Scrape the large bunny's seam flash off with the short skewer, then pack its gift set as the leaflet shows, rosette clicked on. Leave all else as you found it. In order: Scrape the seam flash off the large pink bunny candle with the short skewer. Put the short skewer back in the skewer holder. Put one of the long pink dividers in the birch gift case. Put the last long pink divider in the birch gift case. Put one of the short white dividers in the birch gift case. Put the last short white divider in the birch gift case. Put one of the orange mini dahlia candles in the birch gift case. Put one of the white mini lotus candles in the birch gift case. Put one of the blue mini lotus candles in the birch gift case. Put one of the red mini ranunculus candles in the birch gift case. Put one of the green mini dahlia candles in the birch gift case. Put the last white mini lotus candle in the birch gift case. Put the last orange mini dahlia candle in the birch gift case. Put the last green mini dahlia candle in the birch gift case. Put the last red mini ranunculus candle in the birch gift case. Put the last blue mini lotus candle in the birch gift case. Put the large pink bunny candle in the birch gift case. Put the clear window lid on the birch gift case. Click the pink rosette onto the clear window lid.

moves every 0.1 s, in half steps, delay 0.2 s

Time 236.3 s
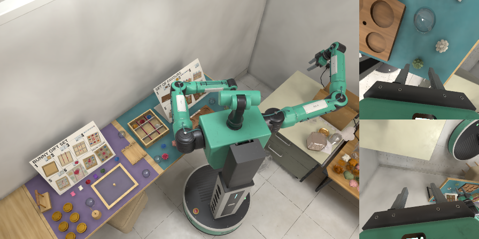C557 R720842577459589518459500409062e719810478 L581896540500600500555500584052e492826517

hold
L499510494
L500526490
L500542490
L499546494
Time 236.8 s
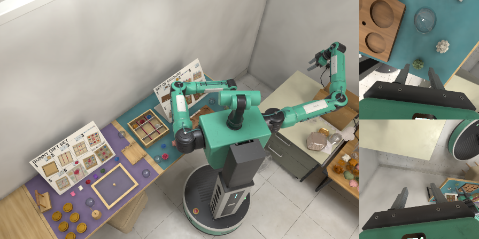C557 R720842577459589518459500409062e719810478 L581900539500600500555500584052e492828517

L499540496e512518498
L499530496
L500514498500500500500
hold
L497504496500500500460
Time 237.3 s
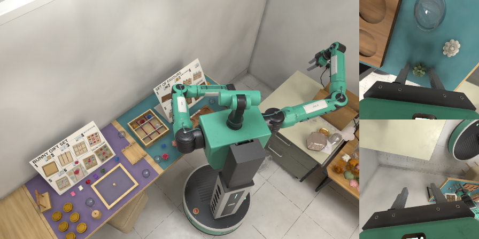C557 R720842577459589519459500409062e719810478 L581908539500600500555500584051e493832516

L497504496498500500460
L497504496498500500462
hold
hold
hold
L497484496
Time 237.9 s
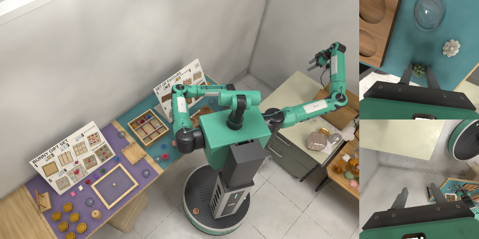C557 R720842577459589518459500409062e719810478 L581908539500600500555500584037e493832516

L499462494
L500438482500496500500
L494424462500494500500
L471418447500490500500e460452502
L441420443500488500500
L409444447500488500500
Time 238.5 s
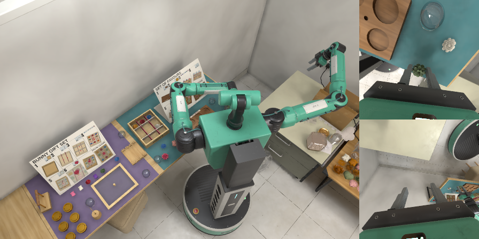C557 R721842577459589518459500409062e719810478 L581895534500600500552500585037e487824517

L384470455498488500500
L373488461498488500500
L370496466498488502500e380490453
L370500466498490502500e382484445
L370500466500490500500
